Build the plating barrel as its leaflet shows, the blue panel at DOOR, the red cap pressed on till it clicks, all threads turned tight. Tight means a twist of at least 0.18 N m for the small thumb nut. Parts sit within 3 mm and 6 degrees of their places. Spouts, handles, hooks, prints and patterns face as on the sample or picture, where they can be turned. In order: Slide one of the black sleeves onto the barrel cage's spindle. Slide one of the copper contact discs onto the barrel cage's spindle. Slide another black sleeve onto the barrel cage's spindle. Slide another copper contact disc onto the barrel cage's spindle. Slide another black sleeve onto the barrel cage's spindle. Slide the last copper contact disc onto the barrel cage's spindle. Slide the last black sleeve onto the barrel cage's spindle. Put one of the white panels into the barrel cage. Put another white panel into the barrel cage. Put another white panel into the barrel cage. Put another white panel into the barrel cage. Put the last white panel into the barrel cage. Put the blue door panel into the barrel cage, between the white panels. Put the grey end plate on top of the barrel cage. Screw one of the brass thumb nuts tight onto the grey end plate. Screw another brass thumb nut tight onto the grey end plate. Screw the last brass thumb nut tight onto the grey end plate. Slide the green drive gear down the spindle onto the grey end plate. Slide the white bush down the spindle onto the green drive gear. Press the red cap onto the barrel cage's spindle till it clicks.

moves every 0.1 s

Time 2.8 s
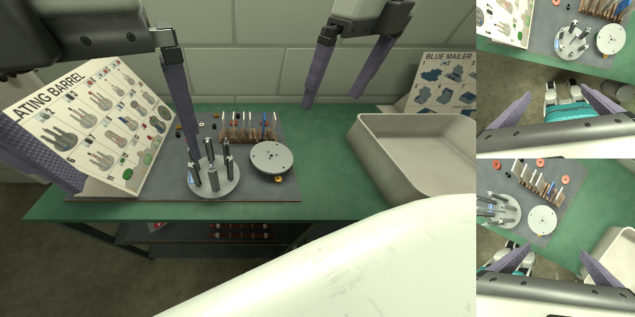C549 R553550333500600500594500535128e606486280 L469542280500600500594500535128e402487246 E479550

hold
B500500497
B500500488
B500500476
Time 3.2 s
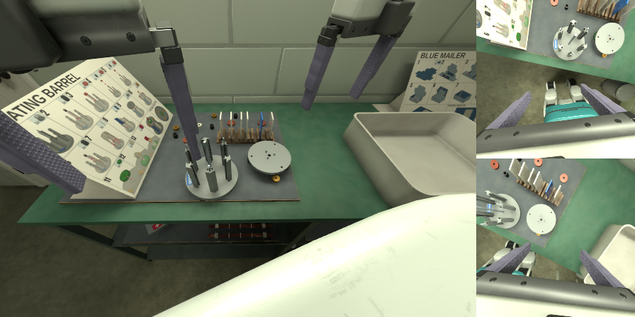C549 R553550333500600500594500535128e606486281 L469542280500600500594500535128e402487245 E479550

R501500500 B500500465
L501500500 B500500455
R501500500 B500500445
B500500437
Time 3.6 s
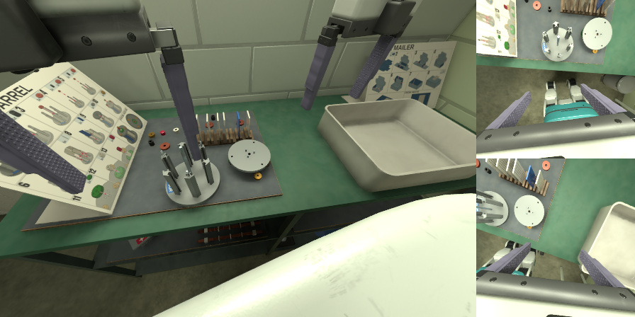C549 R553550333500600500594500535128e606486280 L469542280500600500594500535128e402487246 E479550

R501500499 L501500500 B500500432
R501500499 B500500428
B500500425
B500500424
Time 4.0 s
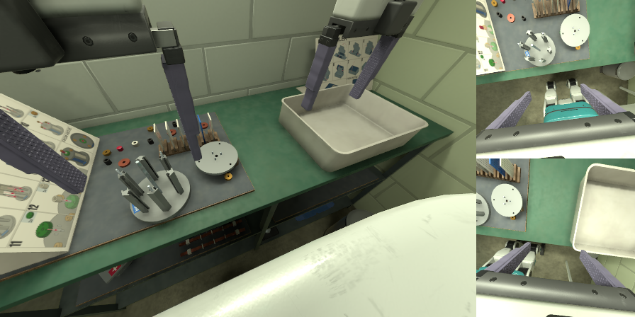C549 R554550333500600500594500535128e605487283 L469542280500600500594500535128e402487243 E479550

B500500425
B500500429
L500500500 B500500434
B500500441
